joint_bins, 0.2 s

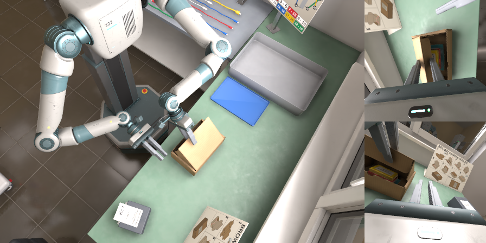R joints 17 48 -62 125 -40 -64 67, 584 -232 954, 97 3 -22, 10 -95 31, 20. L joints 72 6 -93 98 38 -91 5, 636 -85 972, 55 1 -83, -83 -2 -55, 31. Torso joints 827. Base. Camera 851 -450 2123, -25 32 -91, 74 67 4

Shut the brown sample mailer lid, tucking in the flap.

141 156 121 133 149 138 96 40 121 126 114 135 98 122 144 61 128 128 128 128
